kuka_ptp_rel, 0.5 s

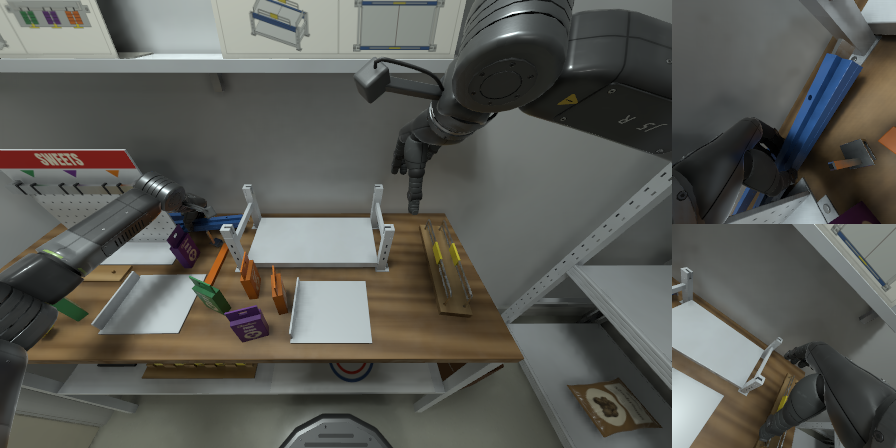R joints 122 40 -82 113 -97 94 -107, 455 -117 310, 0 0 -100, 100 0 0, 96, tips 15 -12 123, 21 106 124, 4 106 125, -13 107 122, -28 104 102. L joints 73 50 -64 70 46 -63 8, 647 448 41, -1 40 -92, -99 11 6, 21, tips 16 -28 124, 21 -65 126, 4 -63 125, -13 -60 122, -27 -60 109. Torso joints 231. Base. Head 0 37. Camera 131 2 523, 73 0 -68, 0 -100 0

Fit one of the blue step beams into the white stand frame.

R: PTP_REL {A1 0.00, A2 -0.03, A3 0.00, A4 -0.05, A5 0.00, A6 0.00, A7 -0.03}
L: PTP_REL {A1 2.13, A2 0.50, A3 -1.83, A4 0.46, A5 1.33, A6 -0.63, A7 0.24}
L: GRIP(5.5)
L: SET_thumb({thumb_x 0.6, thumb_y -4.7, thumb_z -1.9})
L: SET_index({index_x -0.1, index_y 3.1, index_z -0.8})
L: SET_middle({middle_x -0.3, middle_y 2.1, middle_z -0.6})
L: SET_ring({ring_x -0.2, ring_y 0.9, ring_z 0.1})
